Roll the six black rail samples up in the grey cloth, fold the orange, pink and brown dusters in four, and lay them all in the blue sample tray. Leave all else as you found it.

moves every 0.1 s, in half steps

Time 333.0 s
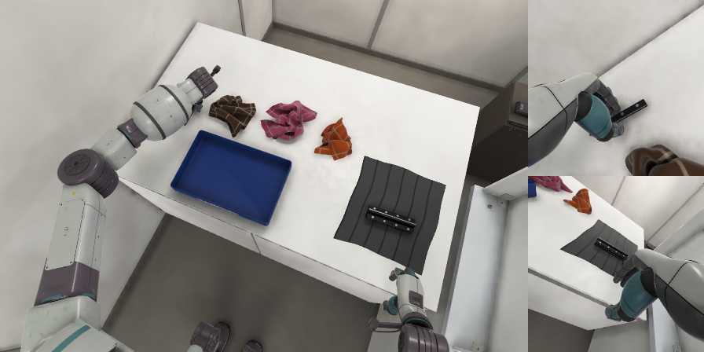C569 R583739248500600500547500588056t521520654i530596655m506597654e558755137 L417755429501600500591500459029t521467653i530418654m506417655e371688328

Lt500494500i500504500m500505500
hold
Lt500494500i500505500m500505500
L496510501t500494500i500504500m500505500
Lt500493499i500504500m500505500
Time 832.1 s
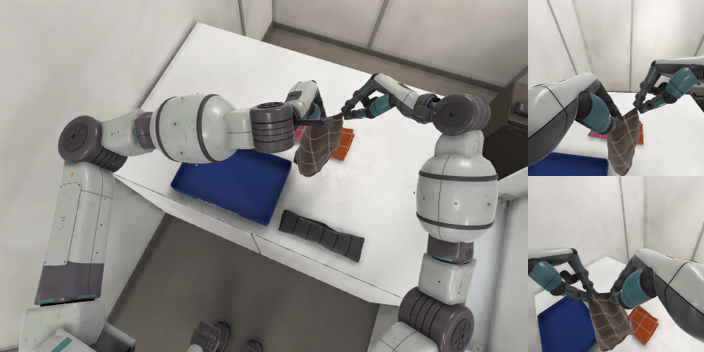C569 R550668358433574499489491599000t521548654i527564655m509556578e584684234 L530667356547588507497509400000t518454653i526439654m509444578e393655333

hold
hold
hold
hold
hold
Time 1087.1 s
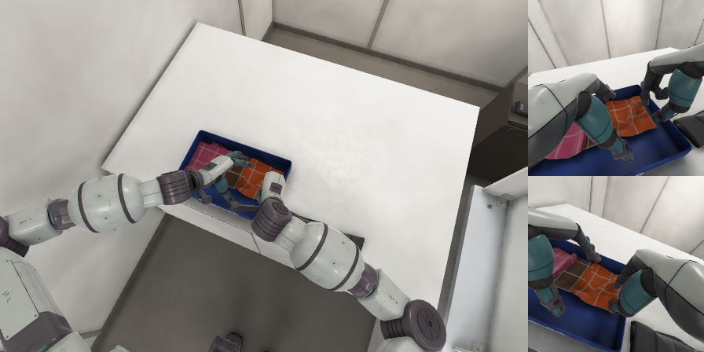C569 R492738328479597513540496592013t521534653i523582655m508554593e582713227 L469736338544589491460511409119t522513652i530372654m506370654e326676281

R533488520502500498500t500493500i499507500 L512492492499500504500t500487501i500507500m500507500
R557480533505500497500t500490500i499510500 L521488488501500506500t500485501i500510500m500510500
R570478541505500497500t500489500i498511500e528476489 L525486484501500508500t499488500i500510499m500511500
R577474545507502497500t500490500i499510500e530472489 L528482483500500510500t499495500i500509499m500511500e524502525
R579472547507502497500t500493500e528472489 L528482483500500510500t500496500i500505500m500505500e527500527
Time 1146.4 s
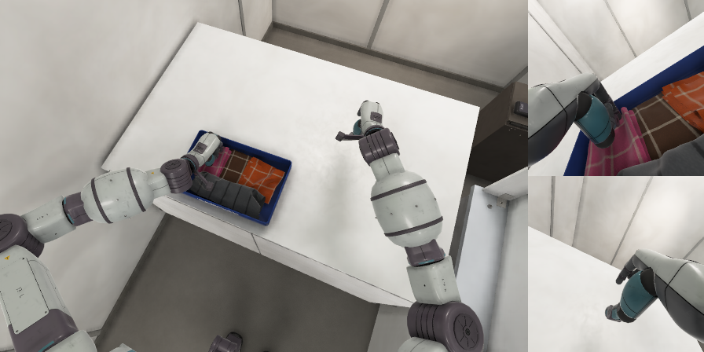C569 R571722380494595530539474588037t521518653i522598655m508554593e591692229 L448750376515593535463538415000t530445600i526440654m508446593e330685282

L511498496
L509498496
L507498495
L507498495
L509498496
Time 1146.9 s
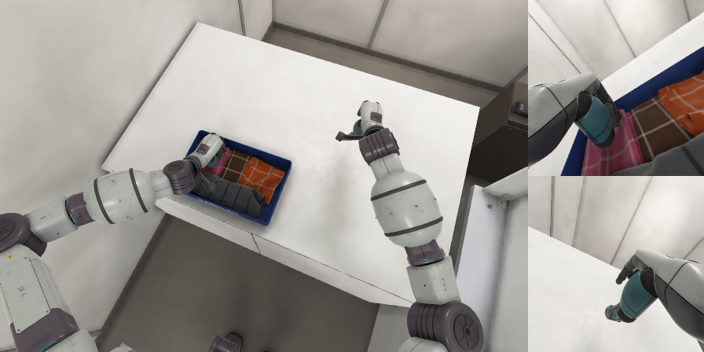C569 R571722380494595530539474588037t521518653i522598655m508554593e591692229 L450749374515593535463538415000t530445600i526440654m508446593e331686283

L509496496
L509498496
L507496497
L507494495
L507490495
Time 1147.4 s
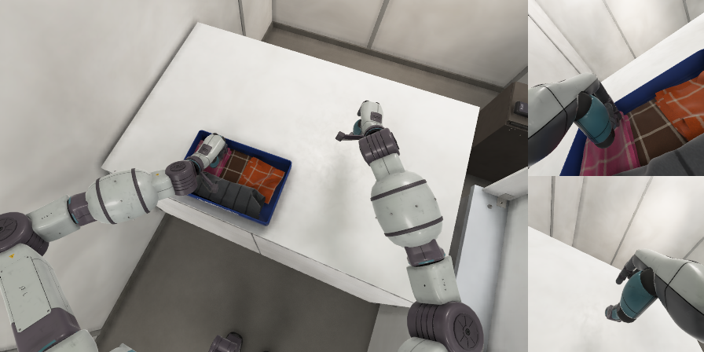C569 R571722380494595530539474588037t521518653i522598655m508554593e592692229 L452748373515593535463538415000t530445600i526440654m508446593e331686283

L507484497
L504478499
L502476500e499484504
L498474502
L486472510502500498500
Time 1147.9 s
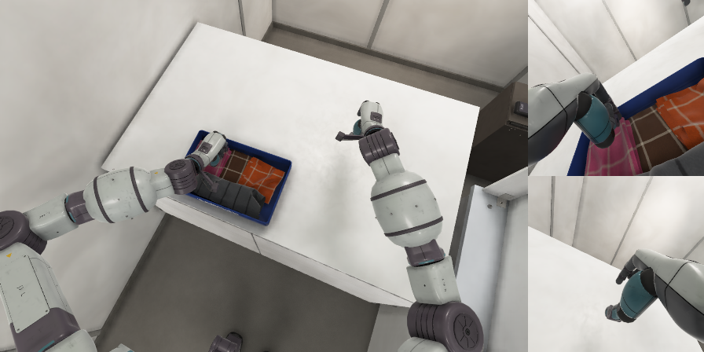C569 R571722380494595530539474588037t521518653i522598655m508554593e592692229 L453744373515593535463538415000t530445600i526440654m508446593e331684284

L473470515
L463468522504500499500
L463468524505500497500
L461470523507500497500
L465472522
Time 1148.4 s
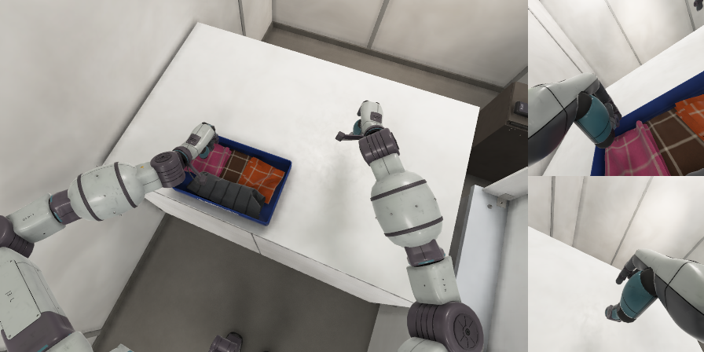C569 R571722380494595530539474588037t521518653i522598655m508554593e592692229 L445735378517591538464542417000t530445600i526440654m508446593e326679280

L470476519504500499500
L479482514
L489492506502500498500
hold
hold
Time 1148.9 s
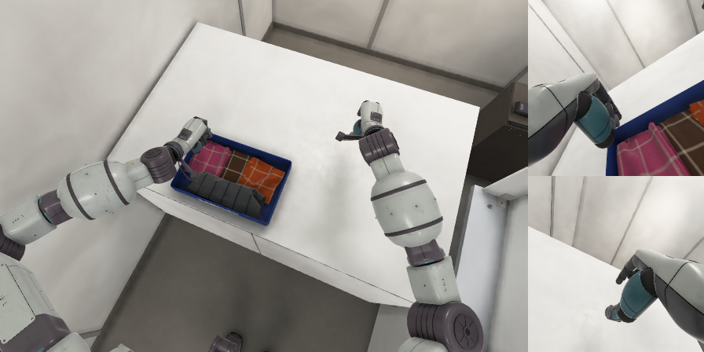C569 R571722380494595530539474588037t521518653i522598655m508554593e592692229 L441732381518590540464544418000t530445600i526440654m508446593e324676278

hold
L496486509496502499500
L493472517492502499500
L486452530487504495500
L483444536483506493500
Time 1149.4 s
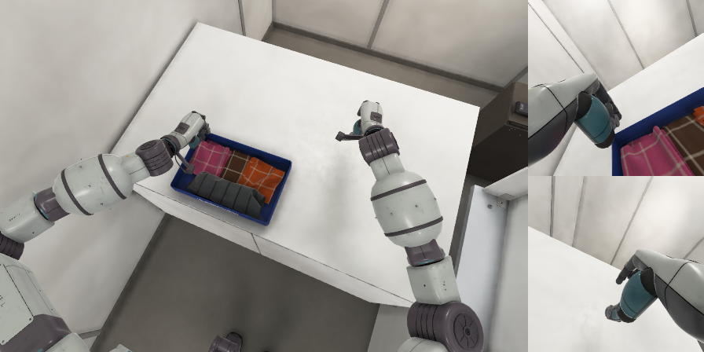C569 R571722380494595530539474588037t521518653i522598655m508554593e592692229 L439727384519592535463540416000t530445600i526440654m508446593e324675278

L478436545481506492500
L477442547479506492500
L474444550477506490500
L472448554477504490500
L469450557478504488500e522490524
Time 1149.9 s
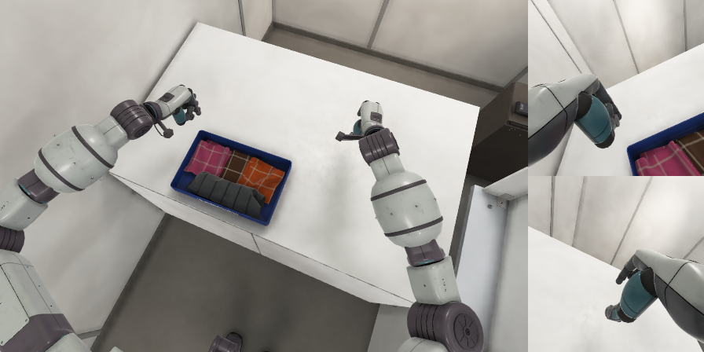C569 R571722380494595530539474588037t521518653i522598655m508554593e592692229 L433712396527595517462527412000t530445600i526440654m508446593e327671282

L473454556478506488500
L475462546481504490500
L484474532487504494500
L491486517492502497500
hold
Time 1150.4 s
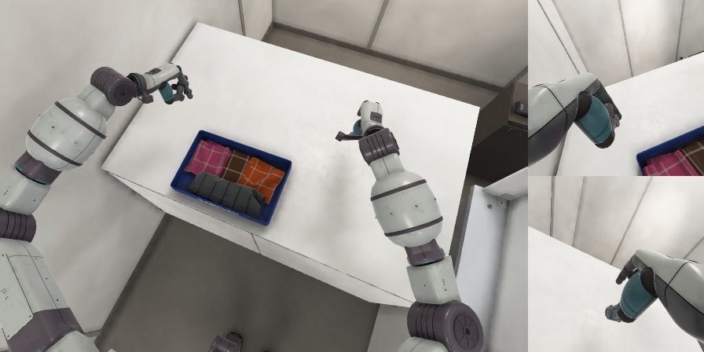C569 R571722380494595530539474588037t521518653i522598655m508554593e592692229 L428704405535594502460517410000t530445600i526440654m508446593e333671288

L500498500
hold
hold
Lt500499509i499490503m500500505
Lt497509534i498472505m499498524
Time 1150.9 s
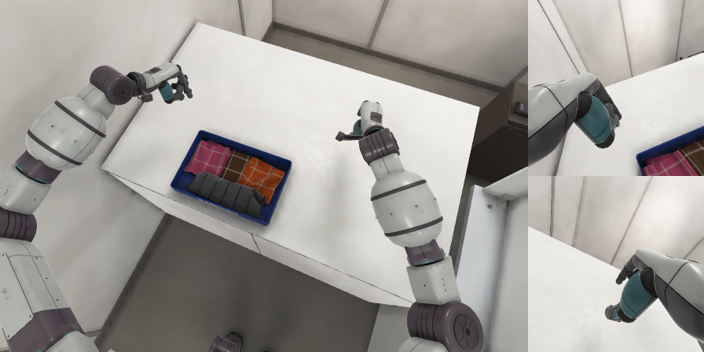C569 R571722380494595530539474588037t521518653i522598655m508554593e592692229 L428704405535594502460517410000t530445601i525438654m508446594e333671288

Lt494538552i499447503m498473550
Lt492565542i504447499m497434554
Lt495559520m499435536
Lt498533502i505478495m500455511
Lt500513497m500478500
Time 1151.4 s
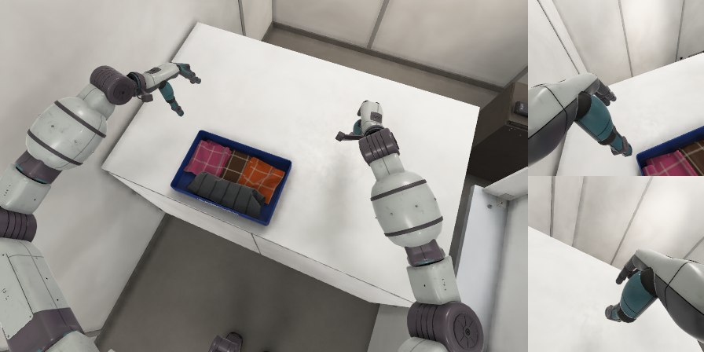C569 R571722380494595530539474588037t521518653i522598655m508554593e592692229 L429704405535594502460517410109t522509653i528379656m506381655e333671288

Lt500505499
hold
hold
Lm500499500
hold
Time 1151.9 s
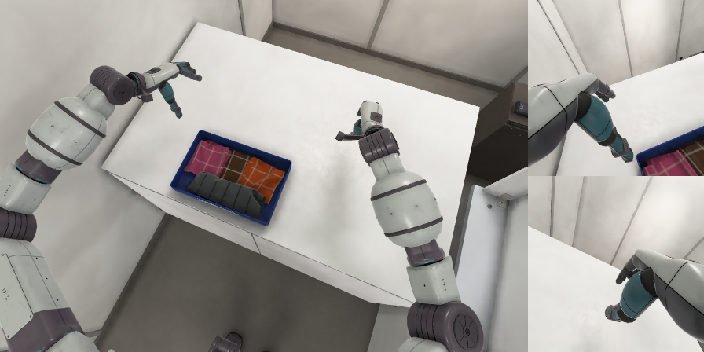C569 R571722380494595530539474588037t521518653i522598655m508554593e592692229 L428704405535594502460517410119t522514652i529372654m506370654e333671288

hold
hold
hold
hold
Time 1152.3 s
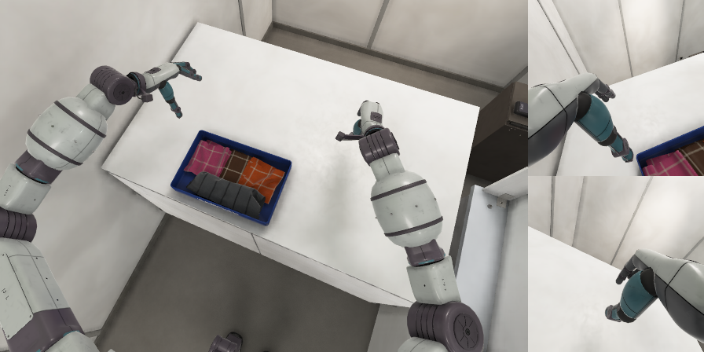C569 R571722380494595530539474588037t521518653i522598655m508554593e592692229 L428704405535594502460517410119t522514652i529372654m506370654e333671288

hold
hold
hold
hold
hold
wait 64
done
